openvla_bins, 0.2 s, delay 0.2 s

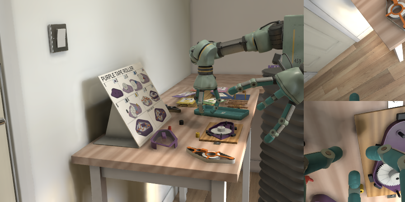R 217 38 1414, 4 97 23, 51 17 -84, 37, tips 0 -27 146, 23 13 146, -23 13 146. L 262 26 887, -68 57 46, 48 -14 87, 142, tips 0 82 147, 71 -41 147, -71 -41 147. Base. Camera 441, -4 -97 -23

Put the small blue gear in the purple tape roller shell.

113 121 161 128 145 132 67 128 128 128 128 128 128 128 128 128 128 128 128 128 128 128 255 128 128 128 128 128 128 128 128 128 128 128 128
